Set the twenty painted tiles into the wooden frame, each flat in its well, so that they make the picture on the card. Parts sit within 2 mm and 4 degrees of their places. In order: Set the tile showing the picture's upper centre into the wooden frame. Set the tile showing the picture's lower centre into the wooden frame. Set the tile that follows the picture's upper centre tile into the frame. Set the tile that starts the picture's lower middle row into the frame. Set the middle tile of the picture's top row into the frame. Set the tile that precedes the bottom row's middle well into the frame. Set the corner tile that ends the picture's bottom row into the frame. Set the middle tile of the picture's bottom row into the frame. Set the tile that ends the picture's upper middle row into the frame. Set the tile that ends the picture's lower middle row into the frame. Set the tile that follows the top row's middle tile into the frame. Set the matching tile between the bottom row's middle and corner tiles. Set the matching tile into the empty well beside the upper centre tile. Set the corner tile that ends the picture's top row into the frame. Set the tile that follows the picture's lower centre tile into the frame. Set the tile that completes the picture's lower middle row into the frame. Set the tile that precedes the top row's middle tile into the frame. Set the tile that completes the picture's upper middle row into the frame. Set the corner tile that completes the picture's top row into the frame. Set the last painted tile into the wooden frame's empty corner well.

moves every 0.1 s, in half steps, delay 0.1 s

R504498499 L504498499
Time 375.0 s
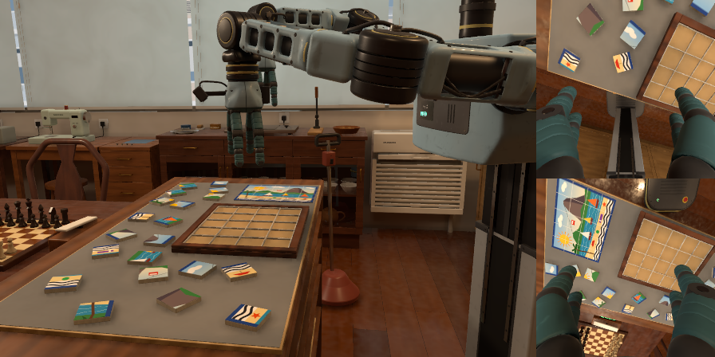C514 R497518566500600500517500401112t519434631i519566631m481566631r481434631e569469593 L489536459500600500483500599112t519566631i519434631m481434631r481566631e542498406

R504504499 L504504499
R504518499e497518499 L504518499e499518503
R503536497e497536499 L503538497e499538503
R503552497e497550499 L501554497e499552503
R501560497e497554499 L501560497e499558503
R502558499e497554499 L501558497e499558503
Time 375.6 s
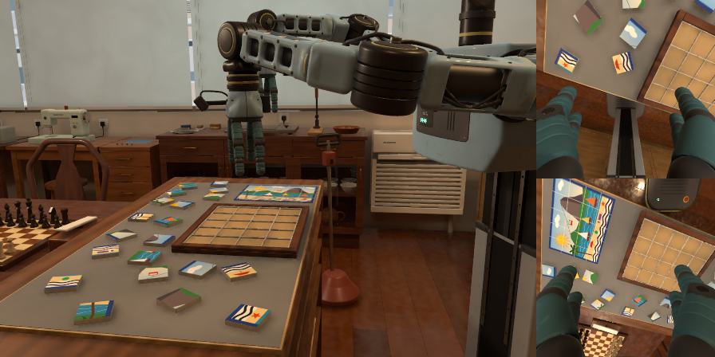C514 R498523566500600500517500401112t519434631i519566631m481566631r481434631e569474593 L489542459500600500483500599112t519566631i519434631m481434631r481566631e542503406

R504550499e497552499 L504550499e499554503
R504532499e499542496 L504532499e499540504
hold
hold
hold
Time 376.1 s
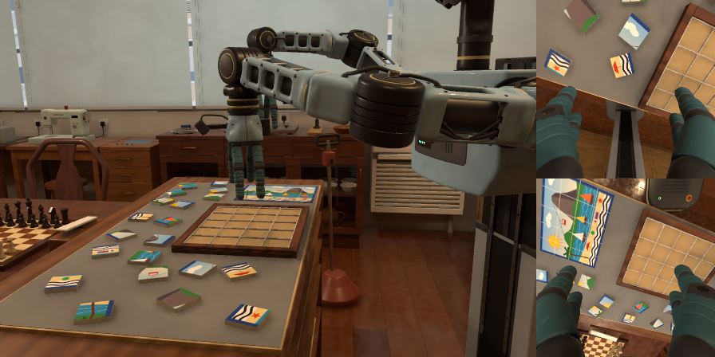C514 R497533566500600500517500401112t519434631i519566631m481566631r481434631e569484593 L489552459500600500483500599112t519566631i519434631m481434631r481566631e542513406

hold
hold
B500500498
B500501490
R504498499 B501503479
B501505469
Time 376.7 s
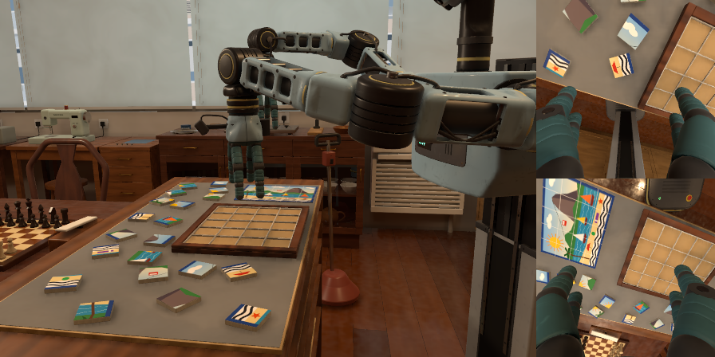C514 R498533567500600500516500401112t519434631i519566631m481566631r481434631e571484593 L488552460500600500484500599112t519566631i519434631m481434631r481566631e541513407

B501507459
B502508449
B502509441
B502510435
B503511429
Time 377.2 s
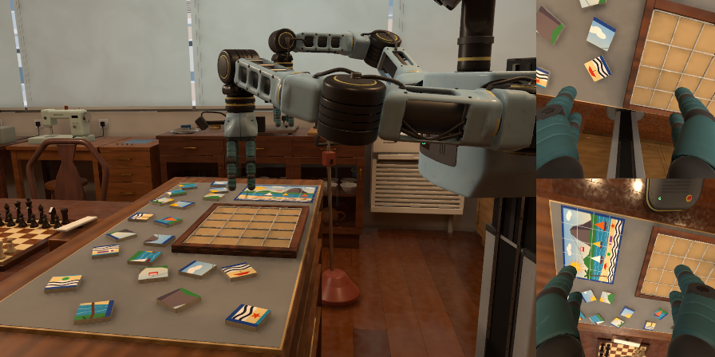C514 R514533582500600500499500400112t519434631i519566631m481566631r481434631e589484595 L486552478500600500501500600112t519566631i519434631m481434631r481566631e529513417

B503511424
B503512421
B503512420
B503512421
B503512423
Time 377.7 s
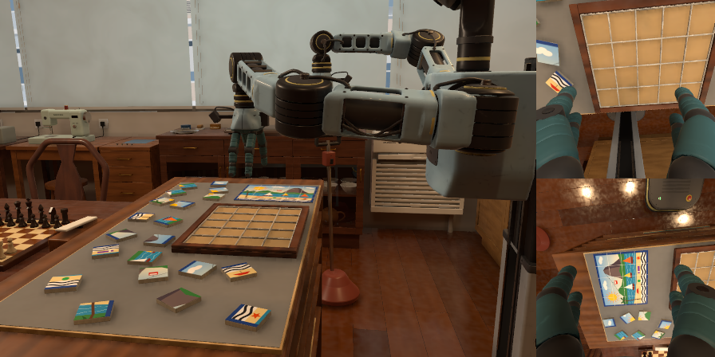C514 R545533600500600500471500404112t519434631i519566631m481566631r481434631e621484592 L489552509500600500529500596112t519566631i519434631m481434631r481566631e514513438

B503511426
B503510430
B502510436
B502509443
B502507452
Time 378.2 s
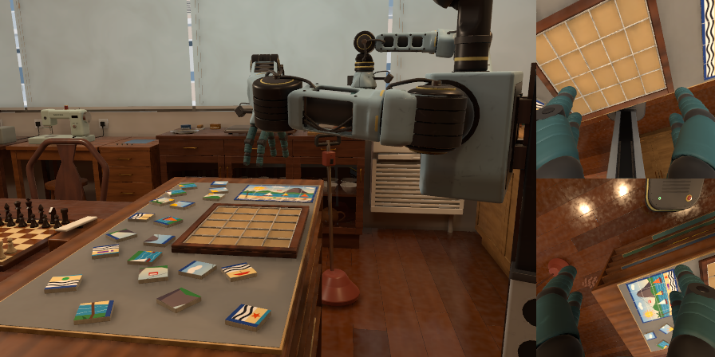C514 R579533609500600500446500416112t519434631i519566631m481566631r481434631e650484581 L500552536500600500554500584112t519566631i519434631m481434631r481566631e505513461

B501506462
B500505472
B500503482
hold
hold
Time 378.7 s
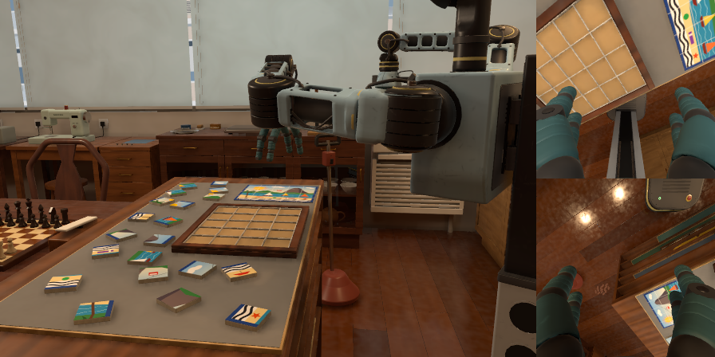C514 R596533610500600500436500423112t519434631i519566631m481566631r481434631e663484572 L508552547500600500564500576112t519566631i519434631m481434631r481566631e503513473

hold
L497500492t500488500i500512500m500512500r500488500 B500500499
L492502484500496500500
L477508464500490500500t500489500i500511500m500511500r500489500
L460514440500484500500t500489499i500510499m500510499r500489499
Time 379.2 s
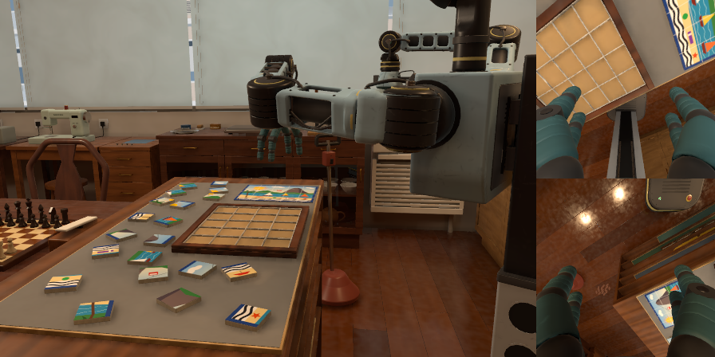C514 R596533610500600500435500424112t519434631i519566631m481566631r481434631e663484572 L508552547500600500564500577099t519557632i519442632m481442632r481558632e502514472

L438524413500478500500t500498500i500503500m500503500r500497500
L424530395500472500500t500490501i500516501m500516501r500485501
L415536383500468500500t500498500i500502500m500502500r500497500
L413538378500466500500t500488500i500516500m500516500r500484500
L413540376499466498500t500501499i500499499m500499499r500501499
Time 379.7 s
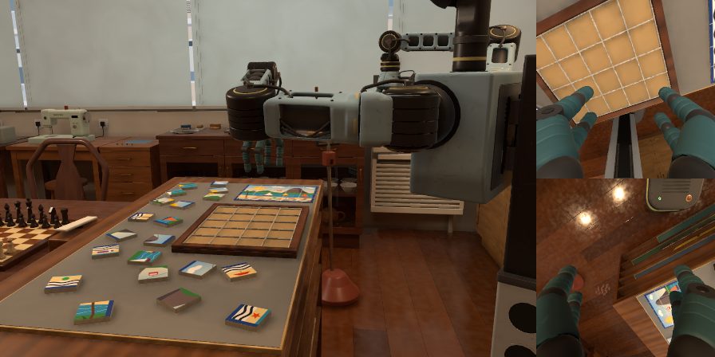C514 R596533610500600500435500424112t519434631i519566631m481566631r481434631e663484572 L495557530500600501551500586074t519546632i519456632m481456632r481545632e492518454

L413540376497466499500i500498499m500498499
L413540376498466501500
L413542378498466501500t500502500
L413540378500466500500r500502500
L413540378498466501500
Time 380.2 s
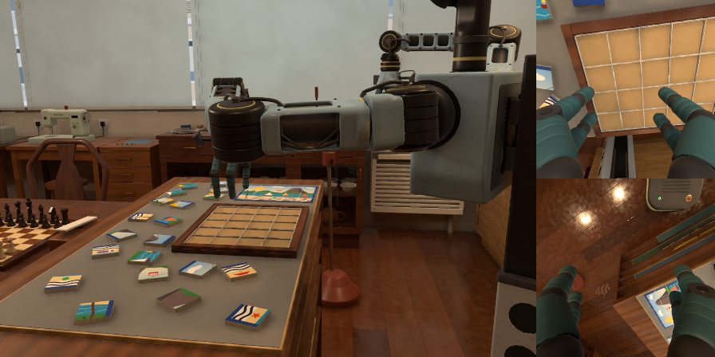C514 R596533610500600500435500424112t519434631i519566631m481566631r481434631e663484572 L476566504500600501527499596075t519546631i519455631m481455631r481545631e488523428

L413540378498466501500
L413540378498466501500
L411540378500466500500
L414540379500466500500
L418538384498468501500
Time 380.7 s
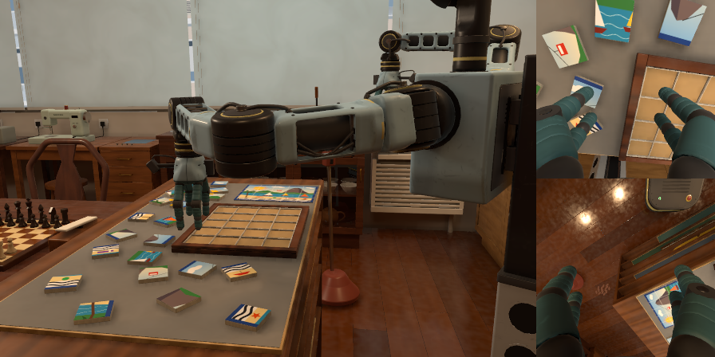C514 R596533610500600500435500424112t519434631i519566631m481566631r481434631e663484572 L457575477501600501502499600076t519547631i519455631m481455631r481546631e492524409

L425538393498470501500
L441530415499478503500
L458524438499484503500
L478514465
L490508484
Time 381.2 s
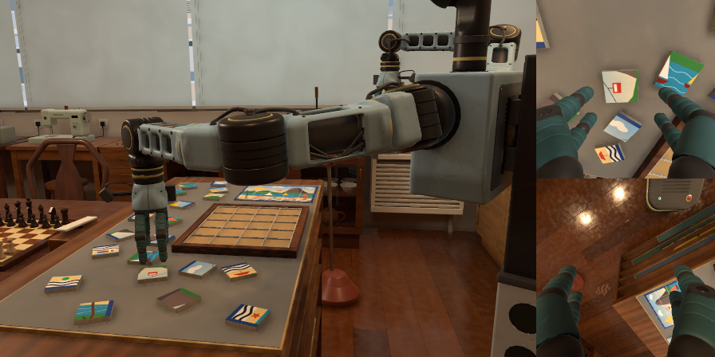C514 R596533610500600500435500424112t519434631i519566631m481566631r481434631e663484572 L442583456501600500482500598076t519547631i519455631m481455631r481546631e495525401

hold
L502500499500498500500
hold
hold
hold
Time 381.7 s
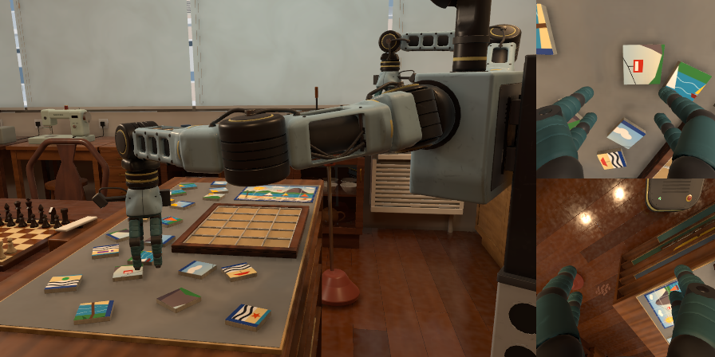C514 R596533610500600500435500424112t519434631i519566631m481566631r481434631e663484572 L440584454500600500479500598076t519547631i519455631m481455631r481546631e495525401

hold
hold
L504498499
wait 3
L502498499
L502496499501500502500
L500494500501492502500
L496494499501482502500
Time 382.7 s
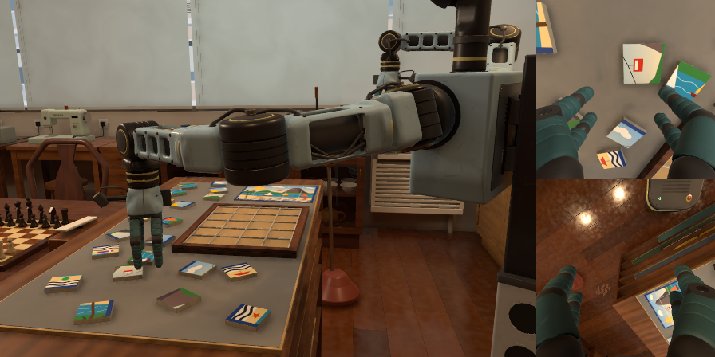C514 R596533610500600500435500424112t519434631i519566631m481566631r481434631e663484572 L441584454500600500479500598076t519547631i519455631m481455631r481546631e495525401

L492494501500462500500
L486494503500442500500
L483496506500424500500
L479498505500412500500e488498525
L477498508500404500500
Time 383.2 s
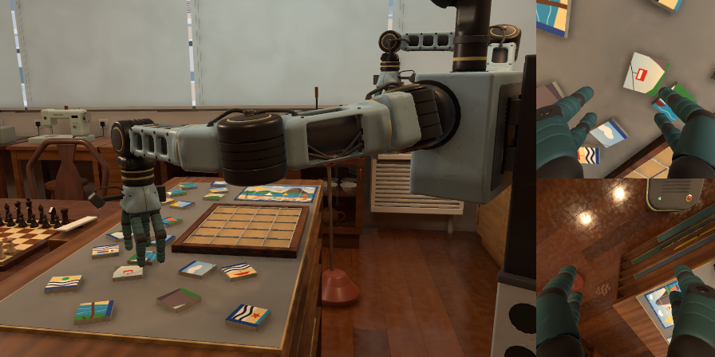C514 R596533610500600500435500424112t519434631i519566631m481566631r481434631e663484572 L438583455500600500445500583076t519547631i519455631m481455631r481546631e495525402

L477498506500402500500
L477498506501402502500
L477500506501402502500
L477500506501404502500
L479502505500410500500
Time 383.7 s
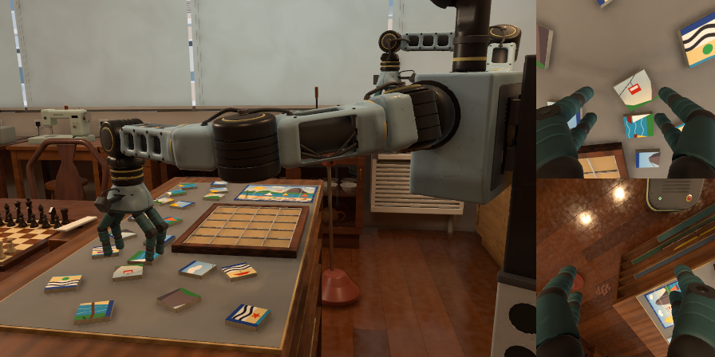C514 R596533610500600500435500424112t519434631i519566631m481566631r481434631e663484572 L432583457500600500403500525076t519547631i519455631m481455631r481546631e492526408

L483502506500426500500
L487502505500442500500
L492500503500464500500
hold
L502498499501494502500
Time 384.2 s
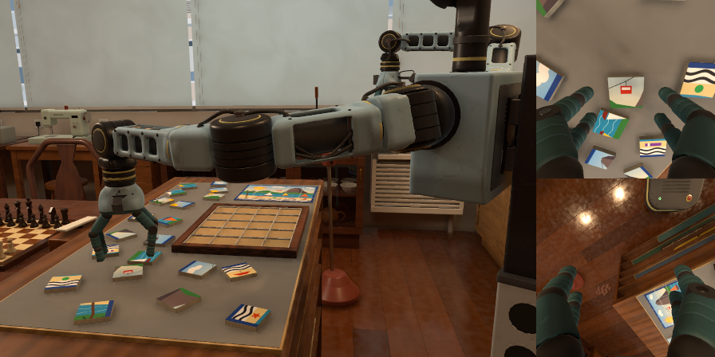C514 R596533610500600500435500424112t519434631i519566631m481566631r481434631e663484572 L429583458500600500402500478076t519547631i519455631m481455631r481546631e491526412

hold
hold
hold
L502504499t500495500i500506500m500506500r500495500
L502508499
L502518499499500498500t500495500
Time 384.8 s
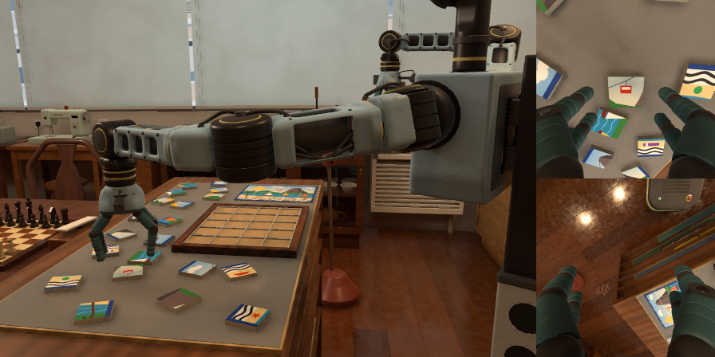C514 R596533610500600500435500424112t519434631i519566631m481566631r481434631e663484572 L429583458499600500403499477074t519546631i519455631m481455631r481545631e491526412

L504524501t500495500i500504500m500504500r500495500
L504524501t500497500i500505500m500505500r500496500
L503516501t500490499i500516498m500516498r500484498
L502508499t500496500i500506500m500506500r500494500
Lt500500501i500498500m500498500r500501500
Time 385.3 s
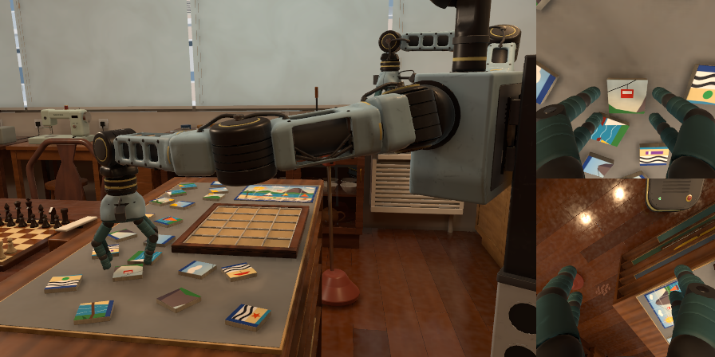C514 R596533610500600500435500424112t519434631i519566631m481566631r481434631e663484572 L429588458500600500403500477057t519538631i519465631m481465631r481537631e491528413

Lt500503501i500493501m500493501
hold
hold
hold
L502500499
L502506499498500501500
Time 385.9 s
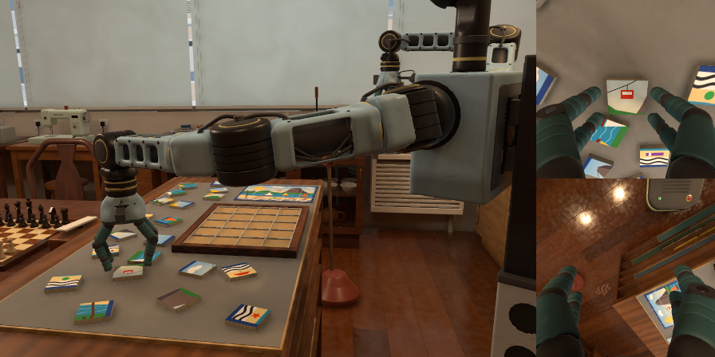C514 R596533610500600500435500424112t519434631i519566631m481566631r481434631e663484572 L429588458500600500403500477058t519537632i519463631m481463631r481537631e491528413

L502510499
L502512499
L502512499
L504514499
L504512499
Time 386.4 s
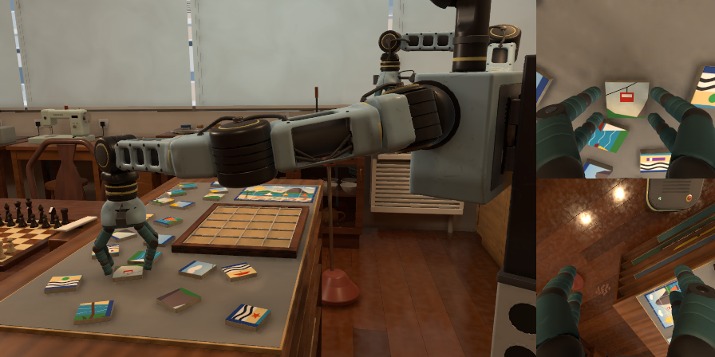C514 R596533610500600500435500424112t519434631i519566631m481566631r481434631e663484572 L429591458500600499403500477058t519537632i519463631m481463631r481537631e491529414

L502512499
L502508499
L502508499
hold
L502504499
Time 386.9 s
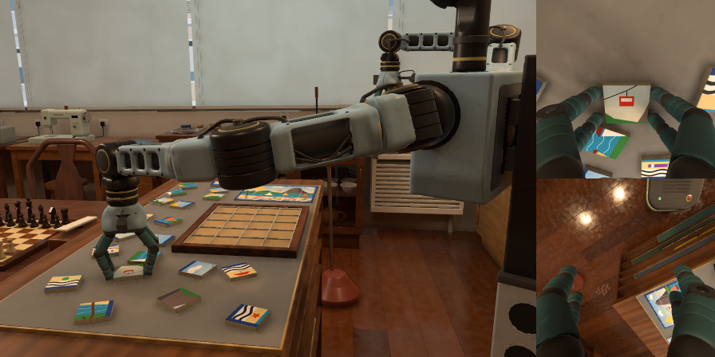C514 R596533610500600500435500424112t519434631i519566631m481566631r481434631e663484572 L429593458500600499403500477058t519537632i519463631m481463631r481537631e491530414

L502504499
L502506499t500501499
L502500499m500499500
hold
Li500499500
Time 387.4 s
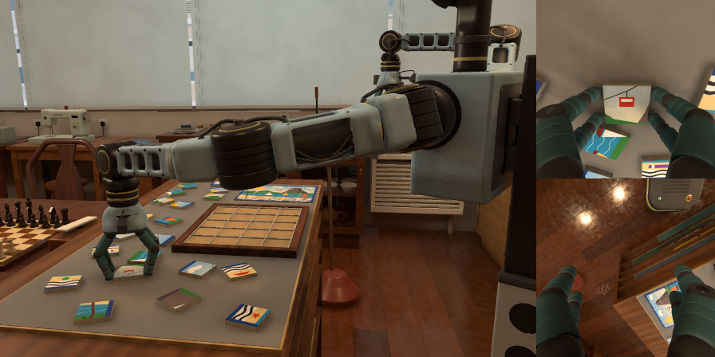C514 R596533610500600500435500424112t519434631i519566631m481566631r481434631e663484572 L429593458500600499403500477059t519538631i519463631m481463631r481537631e491530414

L501498497
Lm500498500
hold
Lt500497500i500502500m500502500r500498500
Lt500495500i500505500m500505500r500495500
Lt500495500
Lt500495500i500505500m500505500r500495500
Lt500497500i500506499m500506499r500495499
Lt500492499i500514498m500514498r500487498
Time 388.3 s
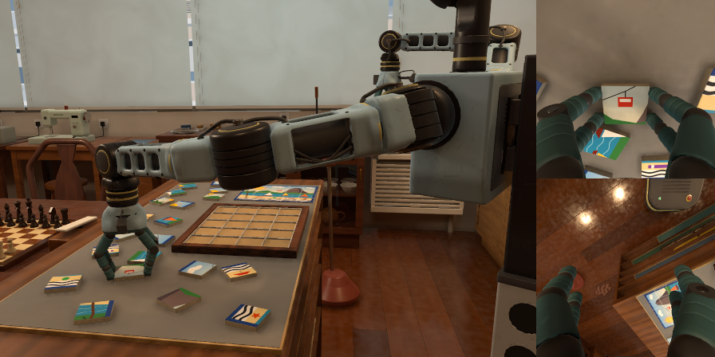C514 R596533610500600500435500424112t519434631i519566631m481566631r481434631e663484572 L429593458500600499403500477053t519534631i519465631m481465631r481534631e491530414

Lt500487498i500522496m500521496r500480496
Lr500480496
Lr500480496
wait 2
L502490499
L503480501500502500500
L509464507500508500500
L519454519500518500500
L538454544502540499500
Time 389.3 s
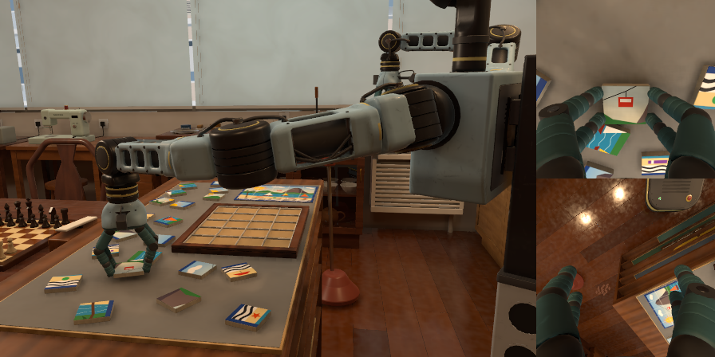C514 R596533610500600500435500424112t519434631i519566631m481566631r481434631e663484572 L429591459500600499402500478050t519533631i519467631m481467631r481533631e491529414

L557464567502560499500
L574478591502582499500
L585488606502594499500
L592496612502600499500
L595498615502602499500
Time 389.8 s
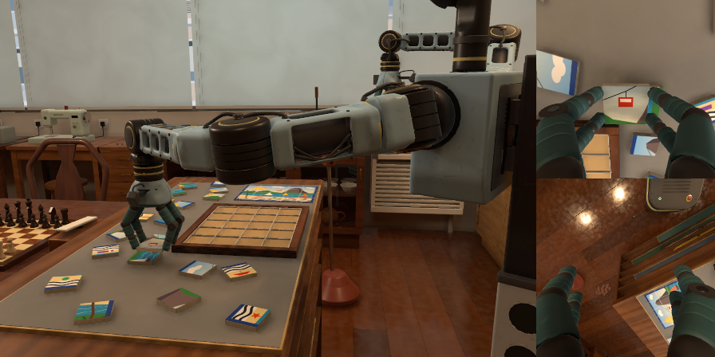C514 R596533610500600500435500424112t519434631i519566631m481566631r481434631e663484572 L441584474500600500403500524050t519533631i519467631m481467631r481533631e491528415

L595498615500602500500
L595498615500602500500
L595498615502602499500
L594498614502602499500
L591498610502600499500
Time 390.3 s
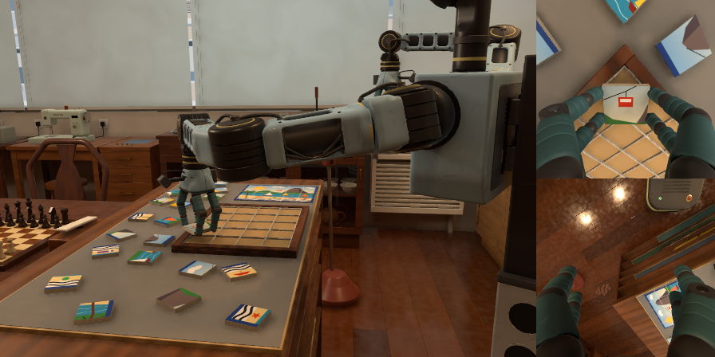C514 R596533610500600500435500424112t519434631i519566631m481566631r481434631e663484572 L461584499500600500447500585050t519533631i519467631m481467631r481533631e489529428

L585500604500594500500
L572500587500578500500
L554500566502560499500
L535500539502538499500
L517500518
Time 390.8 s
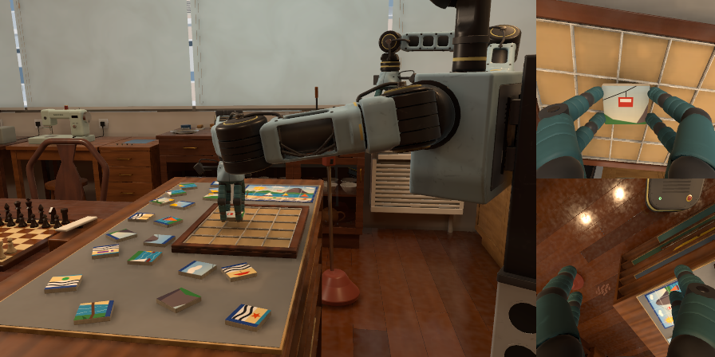C514 R596533610500600500435500424112t519434631i519566631m481566631r481434631e663484572 L478584521500600499510501600050t519533631i519467631m481467631r481533631e490530445

hold
hold
L501498497502500499500
hold
hold
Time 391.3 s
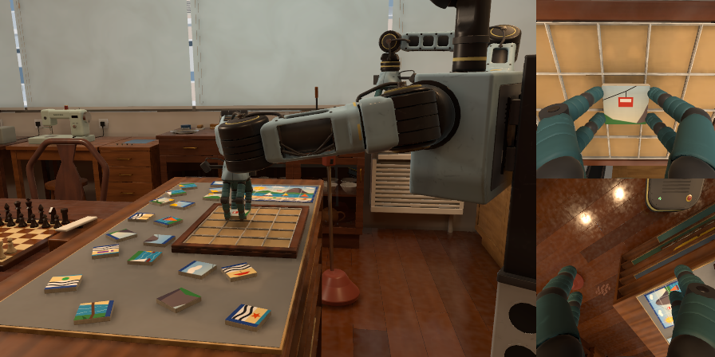C514 R596533610500600500435500424112t519434631i519566631m481566631r481434631e663484572 L480584523500600500518500598050t519533631i519467631m481467631r481533631e491530447

hold
hold
hold
L499500496
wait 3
L499506496
L496514495498500501500
L496522495
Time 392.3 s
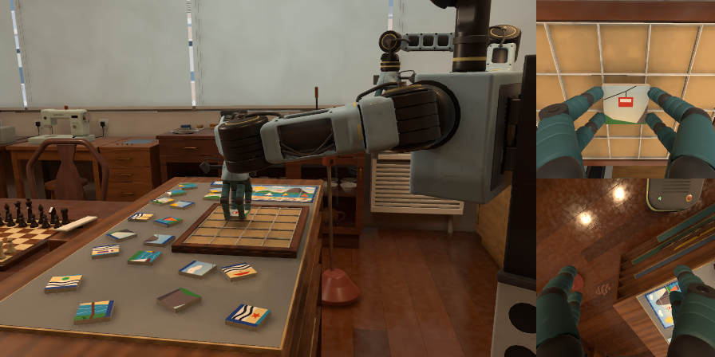C514 R596533610500600500435500424112t519434631i519566631m481566631r481434631e663484572 L480585523500600501518499598050t519533631i519467631m481467631r481533631e491531447

L497524497
L499520496
L499514496
hold
hold
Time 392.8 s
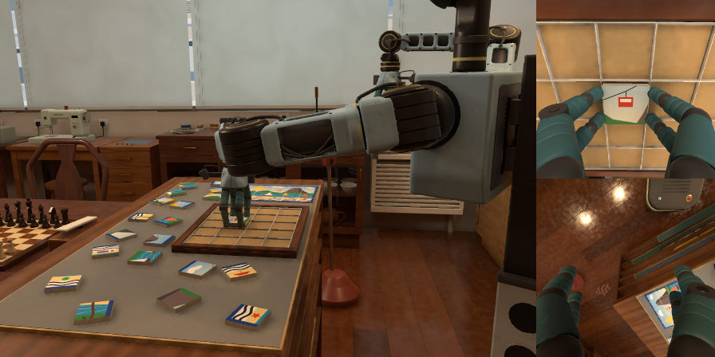C514 R596533610500600500435500424112t519434631i519566631m481566631r481434631e663484572 L479589523500600500518500598050t519533631i519467631m481467631r481533631e491532447

hold
L502498499
hold
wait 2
Lt500490498i500515497m500515497r500485497
Lt500497499i500505499m500505499r500495499
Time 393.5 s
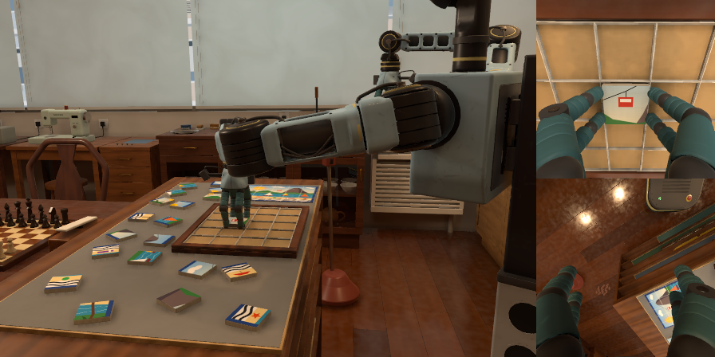C514 R596533610500600500435500424112t519434631i519566631m481566631r481434631e663484572 L479589523500600500518500598051t519533631i519467631m481467631r481534631e491532447

Lt500501500i500499500m500499500r500501500
Lt500503500i500497500m500497500r500503500
hold
hold
Li500499500
Lm500499500
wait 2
L501494497t500510500i500491500m500491500r500510500
L499486496
